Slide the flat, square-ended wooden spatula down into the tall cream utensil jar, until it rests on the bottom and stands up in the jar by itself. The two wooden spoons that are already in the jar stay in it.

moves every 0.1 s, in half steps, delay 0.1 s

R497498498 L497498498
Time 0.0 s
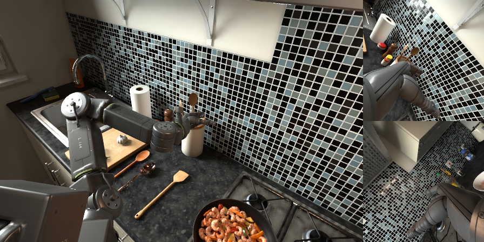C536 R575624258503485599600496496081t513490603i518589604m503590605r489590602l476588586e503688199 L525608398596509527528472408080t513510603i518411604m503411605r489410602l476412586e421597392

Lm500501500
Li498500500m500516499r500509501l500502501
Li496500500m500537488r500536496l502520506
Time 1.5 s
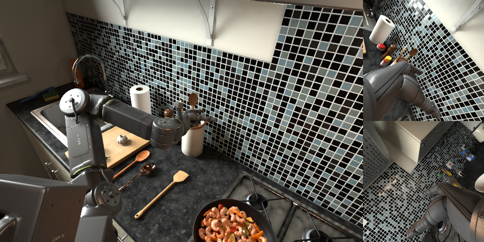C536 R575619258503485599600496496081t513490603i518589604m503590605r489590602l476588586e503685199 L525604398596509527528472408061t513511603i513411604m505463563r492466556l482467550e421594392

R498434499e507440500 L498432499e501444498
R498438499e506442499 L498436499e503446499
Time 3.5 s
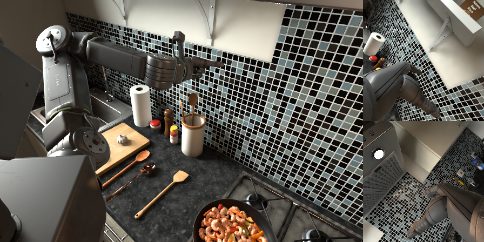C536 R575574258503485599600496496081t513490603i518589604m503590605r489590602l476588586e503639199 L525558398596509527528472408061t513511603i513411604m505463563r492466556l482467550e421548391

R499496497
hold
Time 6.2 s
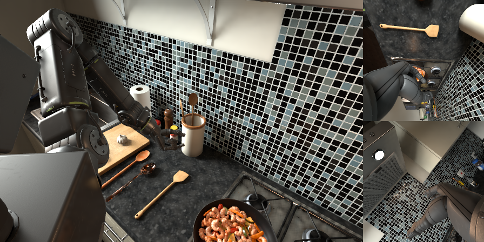C536 R576573258503485599600496496081t513490603i518589604m503590605r489590602l476588586e503638199 L502629390599508507505407535014t513479605i512442605m505463563r492466555l482467550e423538387

L446578452446474517500
L447574453446472517500
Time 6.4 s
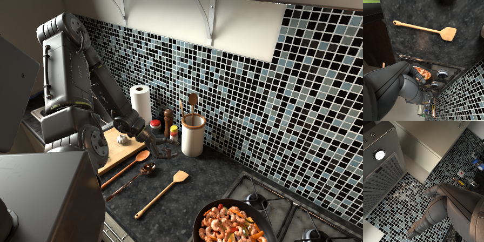C536 R575573258503485599600496496081t513490603i518589604m503590605r489590602l476588586e503638199 L497637386598514511506414551014t513479605i512442605m505463563r492466555l482467550e427540390

L449570454448468516500
L451568455449466514500
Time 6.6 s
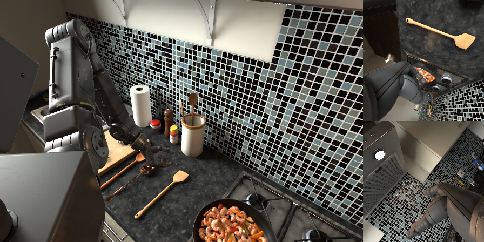C536 R575573258503485599600496496081t513490603i518589604m503590605r489590602l476588586e503638199 L492643382596521517505424565014t513479605i512442605m505463563r492466555l482467550e429544393

L452564456451464513500
L454562457452462511500
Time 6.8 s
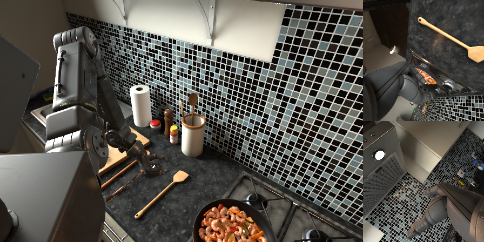C536 R576573258503485599600496497081t513490603i518589604m503590605r489590602l476588586e503638199 L488650379593528523501435576014t513479605i512442605m505463563r492466555l482467550e430549396

L456560461454458510500
L458558465457456507500
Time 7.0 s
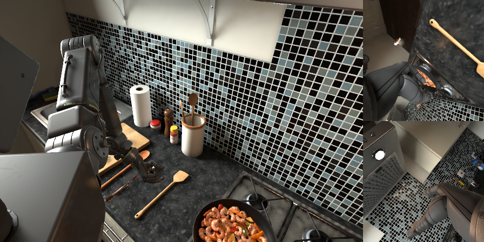C536 R575573258503485599600496497081t513490603i518589604m503590605r489590602l476588586e503638199 L484656376589535528494447585014t513479605i512442605m505463563r492466555l482467550e431555399

L461558469458454505500
L461558472459452504500
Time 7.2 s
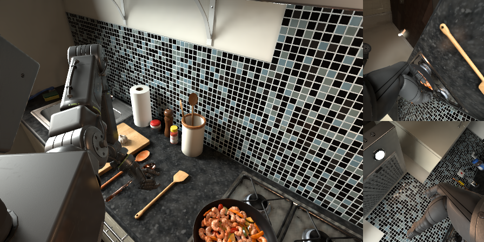C536 R575573258503485599600496497081t513490603i518589604m503590605r489590602l476588586e503638199 L480661373584541535483459590014t513479605i512442605m505463563r492466555l482467550e433561401

L462556474461452500500
L463554476464450500500
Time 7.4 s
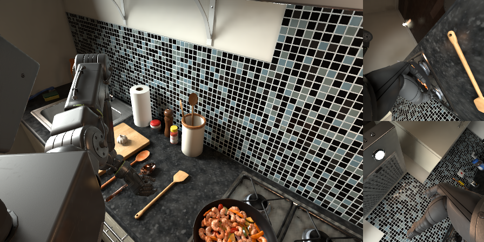C536 R575573258503485599600496497081t513490603i518589604m503590605r489590602l476588586e503638199 L477666371578547541470470591014t513479605i512442605m505463563r492466555l482467550e435569403

L468550479468452498500
L472546481472454496500
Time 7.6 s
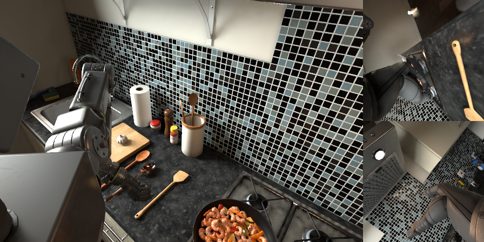C536 R575573258503485599600496497081t513490603i518589604m503590605r489590602l476588586e503638199 L473671369572552546457481588014t513479605i512442605m505463563r492466555l482467550e437577404

L475542483476460496500
L478536486479464496500
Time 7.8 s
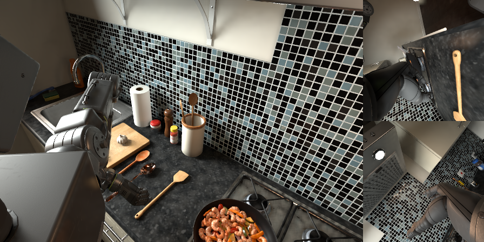C536 R575573258503485599600496497081t513490603i518589604m503590605r489590602l476588586e503638199 L471676368565556551445489583014t513479605i512442605m505463563r492466555l482467550e439585405

L482528488483470496500
L487522491489474495500e494546491
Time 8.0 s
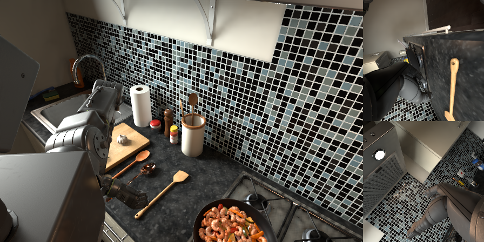C536 R575573258503485599600496496081t513490603i518589604m503590605r489590602l476588586e503638199 L469679367560559554436496576014t513479605i512442605m505463563r492466555l482467550e440591404

L490516493492482497500e486528493
L491510496495488497500e482516495
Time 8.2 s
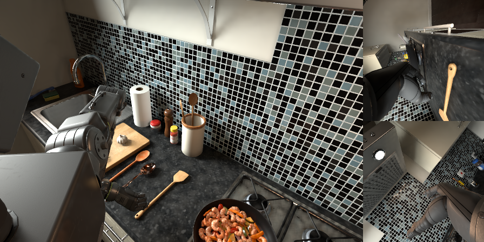C536 R576573258503485599600496496081t513490603i518589604m503590605r489590602l476588586e503637199 L468682366557560556430500571014t513479605i512442605m505463563r492466555l482467550e441596403

L495506497497492498500e488510497
L495504497498494499500
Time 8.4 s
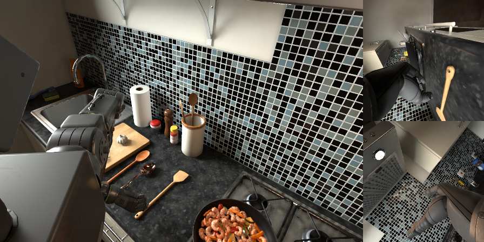C536 R575573258503485599600496497081t513490603i518589604m503590605r489590602l476588586e503637199 L467683366555561558427502568014t513479605i512442605m505463563r492466555l482467550e439598403

L497504498498494499500e489506498
L497502498e488504497
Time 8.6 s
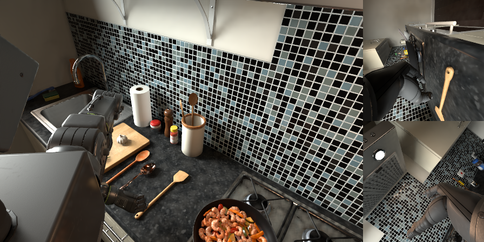C536 R575573258503485599600496497081t513490603i518589604m503590605r489590602l476588586e503637199 L467683366554561558425503566014t513479605i512442605m505463563r492466555l482467550e438599403

L497502498498496499500e491502499
Le494502498
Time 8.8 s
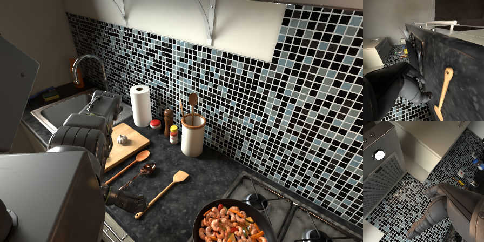C536 R576573258503485599600496497081t513490603i518589604m503590605r489590602l476588586e503637199 L466684366553561559424503565014t513479605i512442605m505463563r492466555l482467550e437599402

L498500496
hold
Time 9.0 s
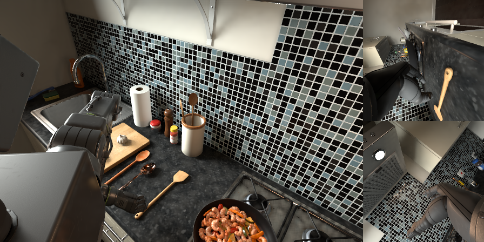C536 R575573258503485599600496497081t513490603i518589604m503590605r489590602l476588586e503637199 L466684366553561559424504564014t513479605i512442605m505463563r492466555l482467550e437599402

hold
hold
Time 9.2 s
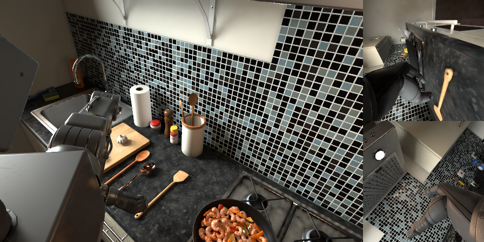C536 R575573258503485599600496496081t513490603i518589604m503590605r489590602l476588586e503637199 L466684365553561559423504564014t513479605i512442605m505463563r492466555l482467550e436599402

hold
hold
L497498498
hold
L497498498
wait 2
L499520502
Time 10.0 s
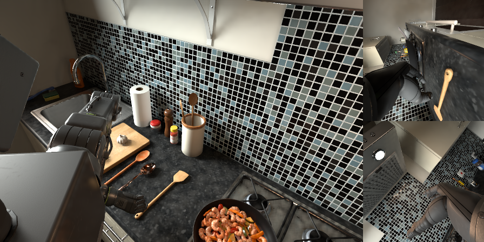C536 R575573258503485599600496496081t513490603i518589604m503590605r489590602l476588586e503637199 L466684365553561559424504564014t513479605i512442605m505463563r492466555l482467550e436599402

L501542503
L502554504
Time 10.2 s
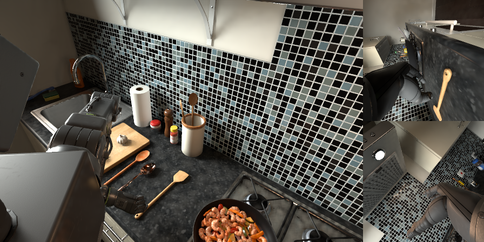C536 R575573258503485599600496496081t513490603i518589604m503590605r489590602l476588586e503637199 L466686365553561559424504564014t513479605i512442605m505463563r492466555l482467550e436600402

L501552503499500502500e484534487
L500544500e482528488
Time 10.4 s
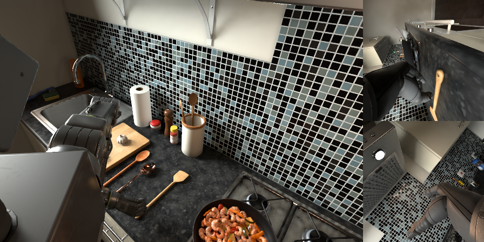C536 R575573258503485599600496497081t513490603i518589604m503590605r489590602l476588586e503637199 L467691366553561559424504564014t513479605i512442605m505463563r492466555l482467550e436603401

L498536499e483522489
L498526499e488518489
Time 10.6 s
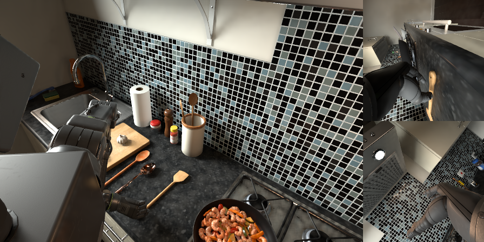C536 R575573258503485599600496497081t513490603i518589604m503590605r489590602l476588586e503638199 L467695366553562559424504564014t513479605i512442605m505463563r492466555l482467550e434606400

L498520499e490512493
L497512498
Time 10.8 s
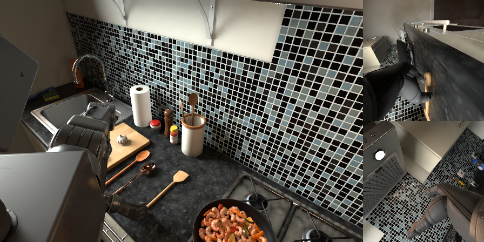C536 R575573258503485599600496497081t513490603i518589604m503590605r489590602l476588586e503637199 L467697366552562559424504564014t512479605i512442605m505463563r492466555l482467550e433608399

hold
hold
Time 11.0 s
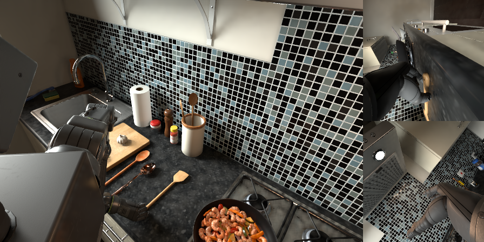C536 R575573257503485599600496496081t513490603i518589604m503590605r489590602l476588586e503637199 L467697366552561559423504564014t510479604i512441605m505463563r492466555l482467550e432609398

Lt505501500i501501500
hold
Lt506501500
Lt504495500i501504500
Lt503496500
